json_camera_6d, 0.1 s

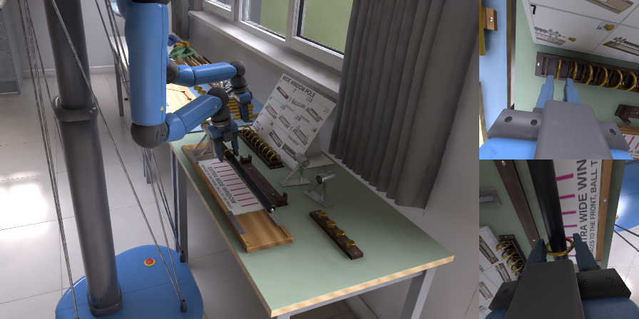R -41 -17 1474, 15 82 55, -91 33 -26, 50. L 23 -188 1828, 15 84 52, 38 44 -82, 22. Base. Camera 781, 4 -88 -46
{"right": {"position": [-0.041, -0.017, 1.474], "rotation": [0.392, 0.460, -0.796, -0.908, 0.332, -0.256], "gripper": 0.050}, "left": {"position": [0.023, -0.188, 1.828], "rotation": [0.913, -0.324, 0.249, 0.377, 0.439, -0.816], "gripper": 0.022}, "base": [0.000, 0.000, 0.000]}

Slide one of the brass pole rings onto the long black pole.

{"right": {"position": [-0.061, -0.044, 1.519], "rotation": [0.392, 0.466, -0.793, -0.909, 0.329, -0.257], "gripper": 0.044}, "left": {"position": [0.025, -0.171, 1.840], "rotation": [0.914, -0.322, 0.247, 0.377, 0.447, -0.811], "gripper": 0.022}, "base": [0.000, 0.000, 0.000]}
